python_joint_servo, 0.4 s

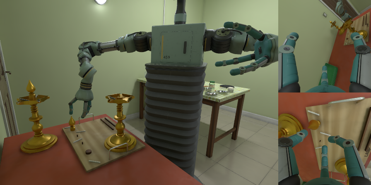R joints 59 79 -89 121 -148 83 91, 353 -442 114, 12 -16 -98, -42 89 -20, 49, tips 0 -58 147, 17 10 146, -17 10 146. L joints 45 84 -48 118 -27 50 147, 411 224 453, 25 -96 -10, -88 -18 -43, 142, tips 0 82 147, 71 -41 147, -71 -41 147. Torso joints 468. Base. Camera 974 185 459, -88 -40 -25, -41 91 1
right.servo_j([1.022, 1.373, -1.554, 2.111, -2.583, 1.454, 1.591])
right.gripper.move(0.049)
right.move_thumb(0.000, -0.058, 0.147)
right.move_index(0.017, 0.010, 0.146)
right.move_middle(-0.017, 0.010, 0.146)
left.servo_j([0.789, 1.458, -0.839, 2.064, -0.470, 0.871, 2.568])
left.gripper.move(0.142)
left.move_thumb(0.000, 0.082, 0.147)
left.move_index(0.071, -0.041, 0.147)
left.move_middle(-0.071, -0.041, 0.147)
torso.move(0.468)
base.move(0.000, 0.000, 0.000)

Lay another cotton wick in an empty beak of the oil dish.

right.servo_j([0.984, 1.377, -1.505, 2.049, -2.525, 1.446, 1.825])
right.gripper.move(0.036)
right.move_thumb(0.000, -0.036, 0.146)
